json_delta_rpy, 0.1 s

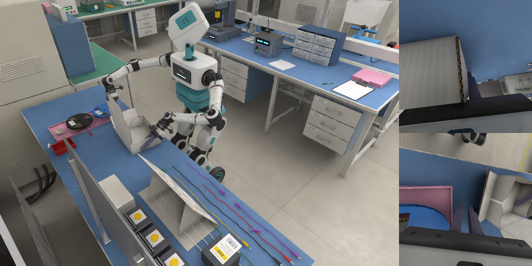R 556 -225 834, 9 52 -85, 8 85 52, 15. L 606 168 826, 82 -10 -57, 12 99 0, 13. Base. Camera 1125 1333 1909, -51 -60 -62, -76 65 0

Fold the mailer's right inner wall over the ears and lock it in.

{"right": {"position": {"x": 3.3, "y": 15.0, "z": -1.0}, "rotation": {"roll": 1.5, "pitch": -0.3, "yaw": -0.1}, "grip": 0.09}}
